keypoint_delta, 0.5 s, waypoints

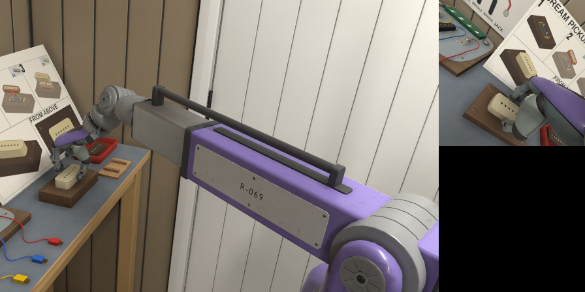R -290 521 886, 0 100 3, -97 -1 23, 29, tips 14 24 121, 24 68 123, 6 69 123, -8 29 65, -17 31 57. Camera 570, 6 41 91, 99 -14 0

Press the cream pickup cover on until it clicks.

R499496501487499503516500496t506536484i498482495m500480493r499501499l500500502
